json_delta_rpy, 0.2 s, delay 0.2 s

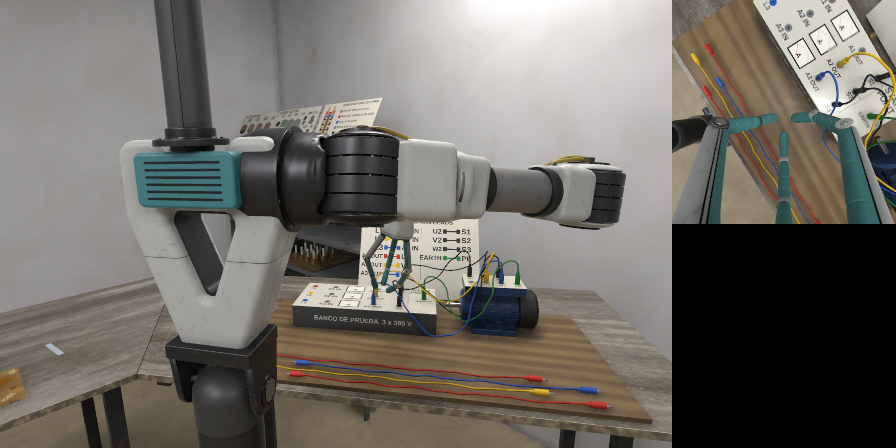R 504 -162 1090, 11 25 -96, 52 -84 -15, 25, tips 0 -18 199, 16 10 199, -17 10 199. Base. Camera -462 -307 1461, 94 26 -21, 26 -97 -3

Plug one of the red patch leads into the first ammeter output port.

{"arm": {"position": {"x": -16.4, "y": 36.2, "z": -11.8}, "rotation": {"roll": 5.8, "pitch": 4.4, "yaw": -3.2}}}
